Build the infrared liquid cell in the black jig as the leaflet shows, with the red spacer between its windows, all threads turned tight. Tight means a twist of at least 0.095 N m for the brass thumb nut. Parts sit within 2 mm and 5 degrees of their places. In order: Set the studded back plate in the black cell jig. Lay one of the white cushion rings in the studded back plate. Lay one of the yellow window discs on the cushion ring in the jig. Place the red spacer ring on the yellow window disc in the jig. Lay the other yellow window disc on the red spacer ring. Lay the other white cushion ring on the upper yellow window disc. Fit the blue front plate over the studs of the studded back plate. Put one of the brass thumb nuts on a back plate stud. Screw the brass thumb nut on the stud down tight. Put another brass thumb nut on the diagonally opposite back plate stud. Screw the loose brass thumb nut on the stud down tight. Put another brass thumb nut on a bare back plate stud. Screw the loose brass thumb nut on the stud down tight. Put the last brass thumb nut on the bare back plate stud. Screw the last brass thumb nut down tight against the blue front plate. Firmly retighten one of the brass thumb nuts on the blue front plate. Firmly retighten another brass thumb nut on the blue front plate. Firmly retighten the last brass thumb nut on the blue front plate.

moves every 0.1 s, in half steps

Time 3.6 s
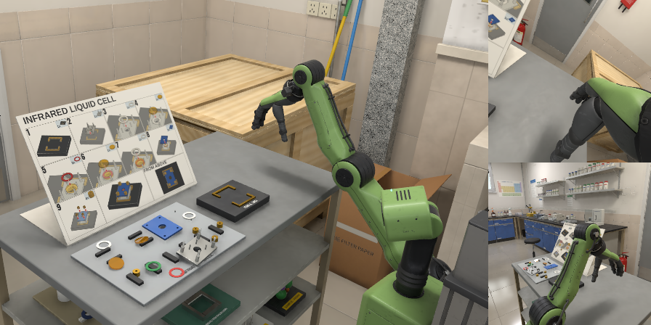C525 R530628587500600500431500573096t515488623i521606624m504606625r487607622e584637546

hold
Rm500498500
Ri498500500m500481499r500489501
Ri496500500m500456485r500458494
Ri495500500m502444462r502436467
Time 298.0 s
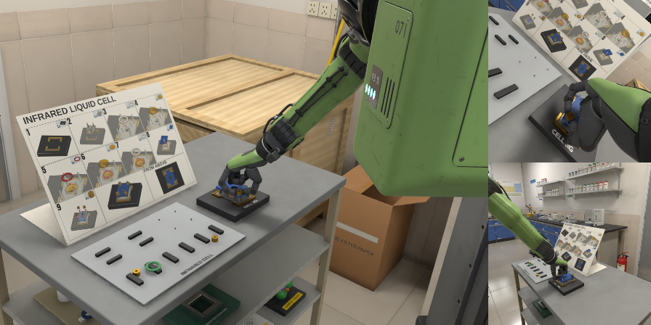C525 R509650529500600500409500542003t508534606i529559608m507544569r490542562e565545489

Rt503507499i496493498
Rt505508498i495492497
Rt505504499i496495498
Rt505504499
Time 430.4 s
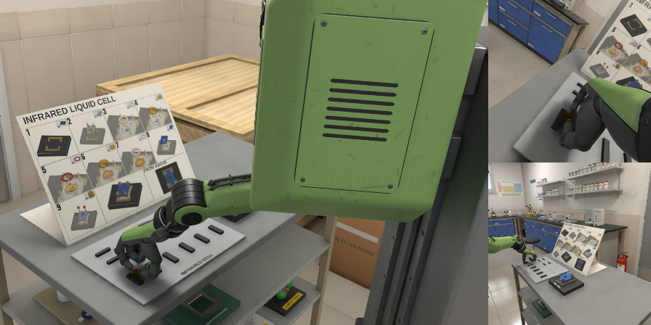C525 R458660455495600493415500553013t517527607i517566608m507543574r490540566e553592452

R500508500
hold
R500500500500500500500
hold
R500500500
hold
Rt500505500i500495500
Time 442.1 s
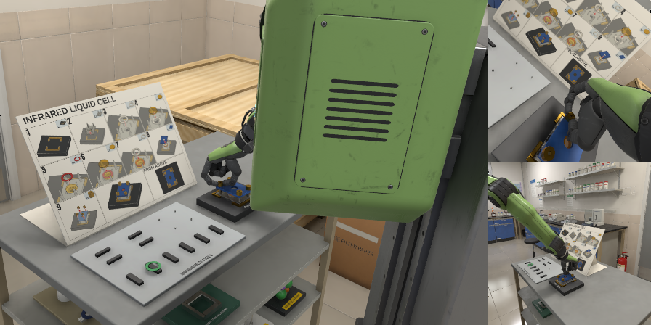C525 R497650538501600499410501543000t510536607i526556608m507545569r490541562e546546492

Rt507504497i495496497
Rt507505497i496495497
Rt506505497i497495497
hold
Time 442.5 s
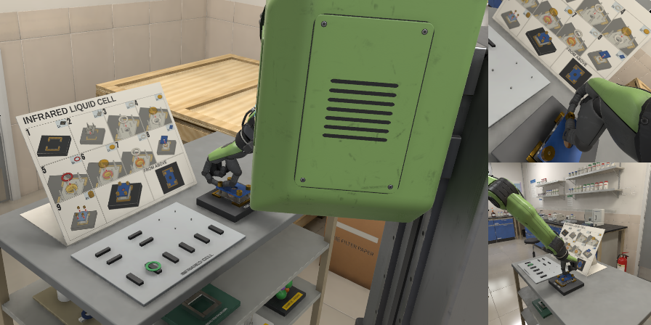C525 R497650538501600499410501543003t516534607i520558608m507545569r490541562e546546492

Rt502499500i498500500
Rt502498500i499503500
Rt501497500i499505500
Rt499498499i502503499
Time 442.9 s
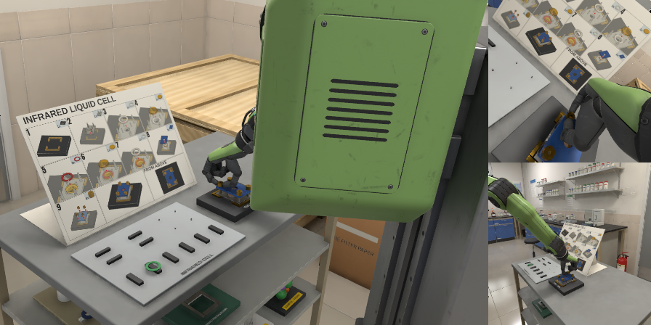C525 R497650538501600499410501543006t518532607i518561608m507545569r490541562e546546492

Rt494500500i506501500
Rt490501500i509498500
Rt489502500i509496500
Rt494503500i505495500
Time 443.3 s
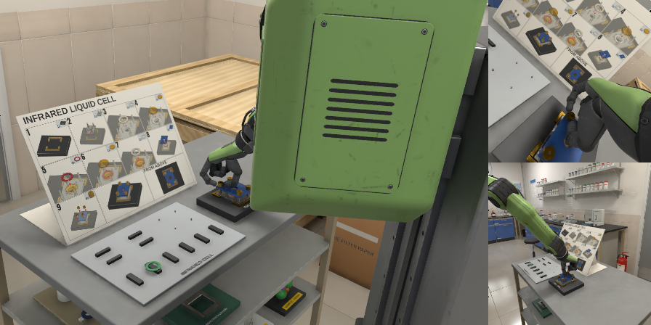C525 R497650538501600499410501543006t509532606i527561608m507545569r490541562e546546492

Rt500505499i500494499
Rt504508499i496492498
Rt505508498i495492497
Rt505504499i496495498
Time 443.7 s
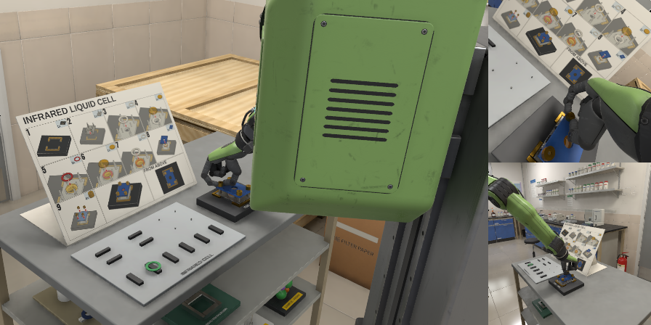C525 R497650538501600499410501543000t509537606i527555608m507545569r490541562e546546492

hold
Rt506503498i496496497
Rt506503498i496496497
Rt507503498i496496497
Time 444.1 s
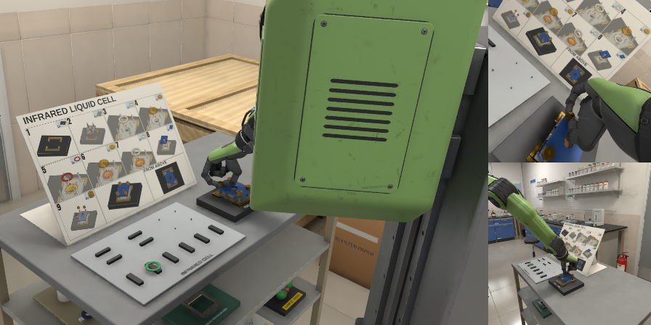C525 R497650538501600499410501543000t511536607i524556608m507545569r490541562e546546492

Rt507504498i497496497
Ri497496497
Rt506505497
hold
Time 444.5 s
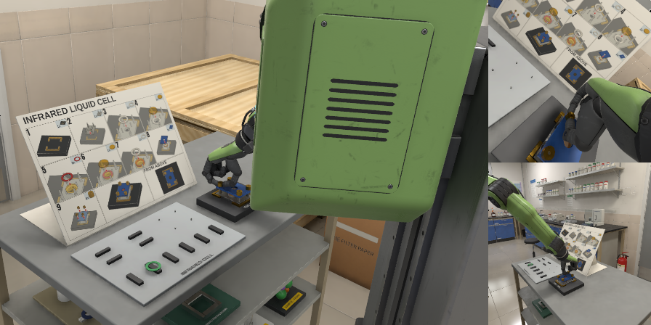C525 R497650538501600499410501543002t516534607i519558608m507545569r490541562e546546492

Rt503499500i499502500
Rt502497500i499505500
Rt500497500
Rt496498499i504502499
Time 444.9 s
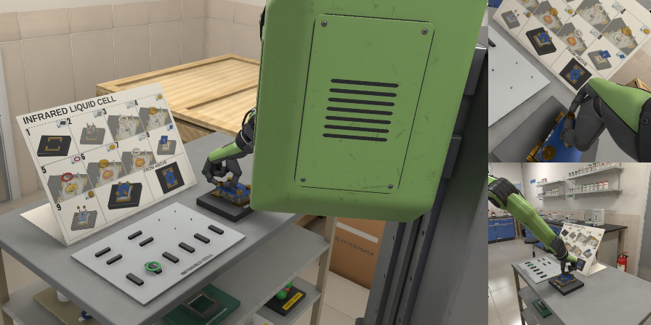C525 R497650538501600499410501543007t519532607i518562608m507545569r490541562e546546492

Rt491500500i508499500
Rt489502500i510496500
Rt491503500i506495500
Rt497505500i502495499
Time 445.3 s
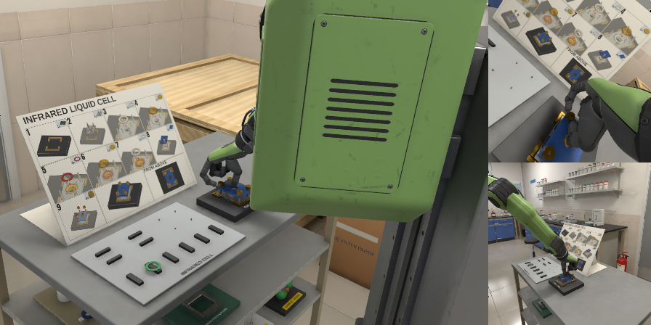C525 R497650538501600499410501543005t508533606i528559608m507545569r490541562e546546492

Rt502507499i497493498
Rt506508498i496492497
Rt506505499i496494498
hold
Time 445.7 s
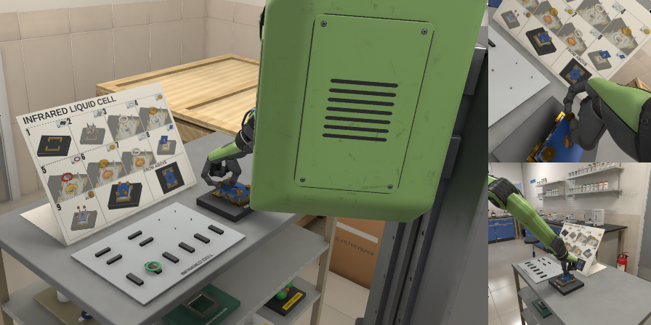C525 R497650538501600499410501543000t509537606i527555608m507545569r490541562e546546492

Rt506503498i496496497
Rt506503498i496496497
Rt506503497i495496497
Rt506504497
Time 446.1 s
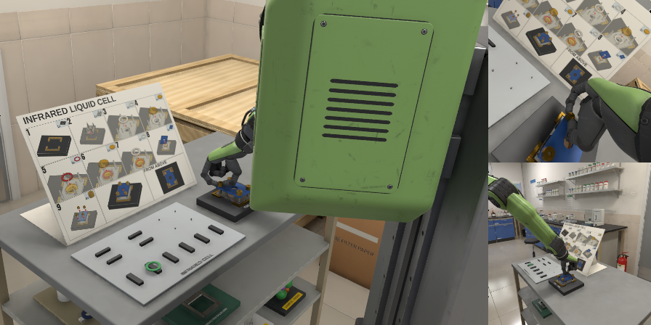C525 R497650538501600499410501543001t512535607i524557608m507545569r490541562e546546492

Rt507505497i496495497
Ri497495497
Rt505506497
Rt502499500i498500500
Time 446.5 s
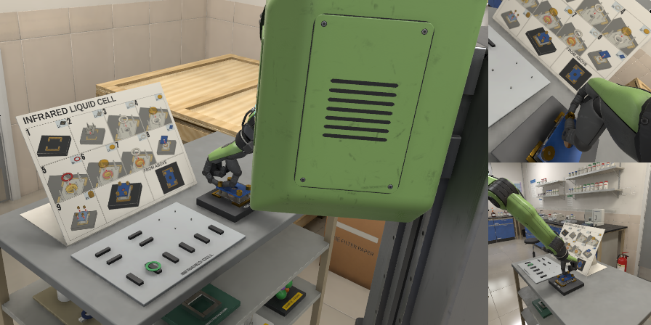C525 R497650538501600499410501543003t517534607i519558608m507545569r490541562e546546492

Rt502498500i499503500
Rt501497500i500505500
Rt498498499i502503499
Rt493500500i507501500
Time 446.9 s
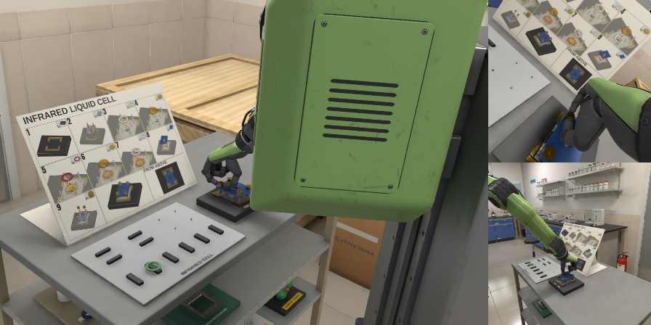C525 R497650538501600499410501543008t518531607i519562608m507545569r490541562e546546492

Rt490502500i510497500
Rt490503500
Rt495504499i504495499
Rt501506499i499494498
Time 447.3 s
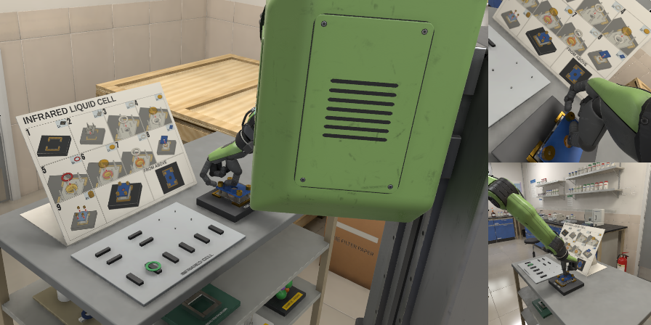C525 R497650538501600499410501543004t507534606i528559608m507545569r490541562e546546492

Rt505507499i496492498
Rt506506499i496493498
Ri496495498
hold
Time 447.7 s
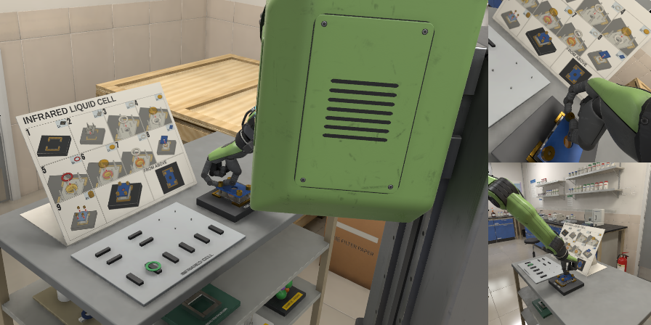C525 R497650538501600499410501543000t509537607i527555608m507545569r490541562e546546492

Rt506503498i496496497
Ri496496497
Rt507504497i495496497
Rt507504497
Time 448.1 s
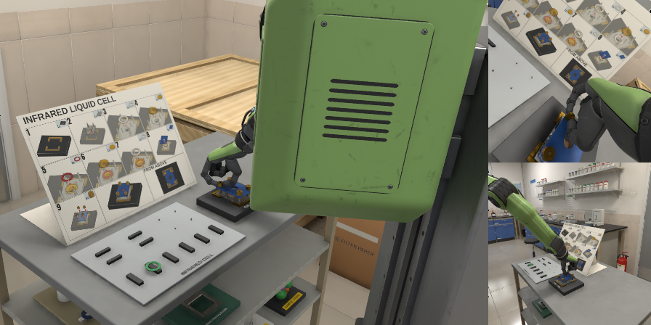C525 R497650538501600499410501543002t513535607i523557608m507545569r490541562e546546492

Ri496495497
Rt505506497
Rt502499500i498500500
Rt502499500i500502500
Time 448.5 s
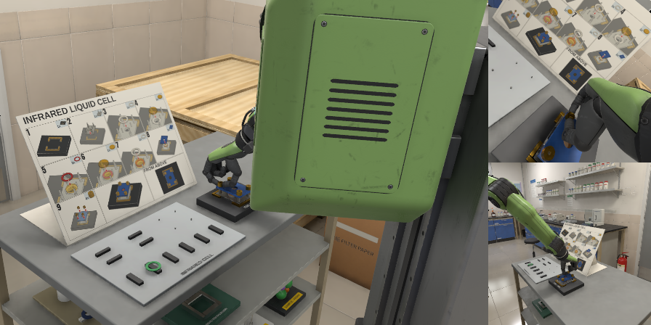C525 R497650538501600499410501543003t517533607i518558608m507545569r490541562e546546492

Rt502498500i500505500
Rt500498499i501504499
Rt495499499i505502499
Rt491501500i509498500
